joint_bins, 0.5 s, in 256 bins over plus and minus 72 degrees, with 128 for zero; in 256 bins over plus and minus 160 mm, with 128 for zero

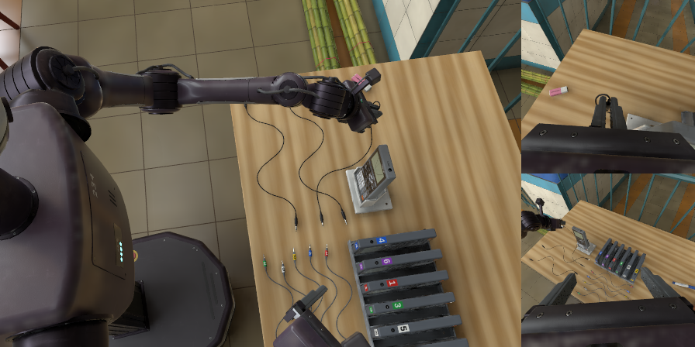R joints 1 101 35 137 -66 13 -58, 445 -230 483, 61 31 -73, 48 -88 3, 110. L joints 29 22 -24 82 -15 -59 -132, 708 219 191, 71 8 -70, 13 -99 1, 6. Torso joints 831. Base. Camera 319 -222 1141, 8 35 -93, 97 -23 0

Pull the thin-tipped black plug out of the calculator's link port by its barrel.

128 128 128 128 128 128 128 255 130 125 126 99 133 145 124 1 128 128 128 128
